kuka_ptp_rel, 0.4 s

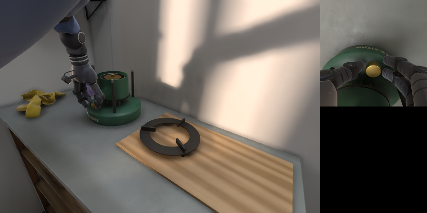R joints 125 -4 -110 105 -61 20 104, 623 241 924, 14 2 -99, -8 100 0, 37, tips 0 -30 176, 15 29 178, -15 29 178. Torso joints 531. Camera 266 -331 1239, 75 48 -45, 56 -82 6

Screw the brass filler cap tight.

PTP_REL {A1 0.77, A2 1.43, A3 -1.22, A4 1.29, A5 3.49, A6 -0.11, A7 -16.15}
GRIP(19.7)
SET_thumb({thumb_x 0.0, thumb_y 7.6, thumb_z -2.7})
SET_index({index_x 0.0, index_y -7.5, index_z -2.4})
SET_middle({middle_x 0.0, middle_y -6.4, middle_z -2.5})
